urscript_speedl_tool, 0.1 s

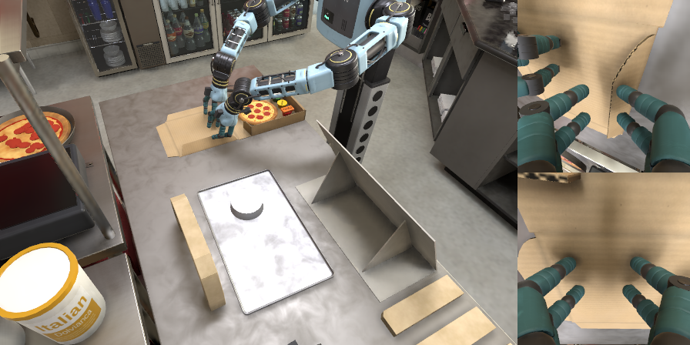R -180 787 1037, -27 95 -14, 46 0 -89, 59, tips 19 -38 131, 19 37 131, -19 31 131, -19 -31 131. L -153 760 914, -48 86 17, 40 39 -83, 29, tips 19 21 130, 19 -24 131, -19 -24 131, -19 24 131. Base. Camera 811, 0 73 68, 100 0 0

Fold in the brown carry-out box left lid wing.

speedl(in_tool([-0.013, -0.024, -0.055, 0.01, -0.02, 0.08]), a=5) # right
rq_move(123) # right
set_thumb([0.000, 0.092, -0.010]) # right
set_index([0.000, -0.152, -0.016]) # right
set_middle([0.000, -0.098, -0.020]) # right
set_ring([0.000, 0.097, -0.020]) # right
speedl(in_tool([0.013, 0.071, 0.049, -1.16, 0.07, 0.43]), a=5) # left
rq_move(192) # left
set_thumb([0.000, 0.036, 0.015]) # left
set_index([0.000, -0.045, 0.019]) # left
set_middle([0.000, -0.040, 0.019]) # left
set_ring([0.000, 0.045, 0.019]) # left
set_base([0.000, 0.000, 0.00])
